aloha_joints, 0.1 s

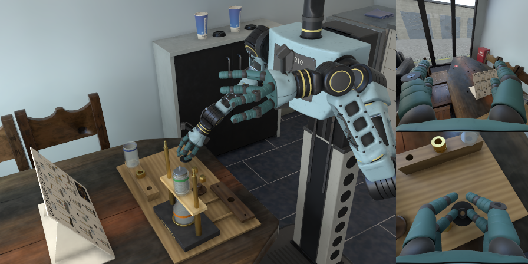R joints -36 34 -3 119 -7 -50 145, 372 -358 83, 59 -23 -77, -36 -93 0, 12, tips 18 -14 131, 19 14 131, -19 17 131, -19 -15 131. L joints 29 47 14 131 -120 67 -76, 518 270 645, 93 -37 -7, -37 -93 2, 112, tips 19 66 131, 19 -66 131, -19 -66 131, -19 66 131. Torso joints 759. Base. Camera 900 886 992, -38 -77 -51, -88 47 -6
[0.514, 0.817, 0.243, 2.287, -2.091, 1.162, -1.328, 1.00, 0.019, 0.066, 0.131, 0.019, -0.066, 0.131, -0.019, -0.066, 0.131, -0.019, 0.066, 0.131, -0.627, 0.594, -0.055, 2.073, -0.119, -0.872, 2.525, 0.11, 0.018, -0.014, 0.131, 0.019, 0.014, 0.131, -0.019, 0.017, 0.131, -0.019, -0.015, 0.131, 0.759, 0.000, 0.000, 0.000]

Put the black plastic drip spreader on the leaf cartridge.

[0.512, 0.817, 0.244, 2.288, -2.091, 1.162, -1.329, 1.00, 0.019, 0.066, 0.131, 0.019, -0.066, 0.131, -0.019, -0.066, 0.131, -0.019, 0.066, 0.131, -0.513, 0.573, -0.168, 2.182, -0.125, -1.037, 2.466, 0.11, 0.018, -0.015, 0.131, 0.019, 0.014, 0.131, -0.019, 0.011, 0.130, -0.019, -0.010, 0.130, 0.759, 0.000, 0.000, 0.000]
